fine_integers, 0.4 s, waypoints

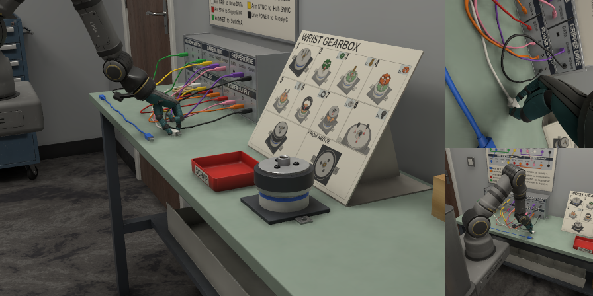R 494 -108 812, 11 -36 -92, 98 20 4, 4, tips 10 28 104, 14 51 105, 5 37 60. Base. Camera 58 -1551 1224, 35 89 -30, 93 -38 -4
49379,-10771,81218,17731,21658,-3054,362,1035,2757,10415,1394,5061,10493,487,3698,5971,0,0,0

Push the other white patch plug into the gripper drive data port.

49396,-10763,83968,17732,21655,-3036,0,1468,3913,10099,1542,3991,10115,488,3704,5547,8,2,0
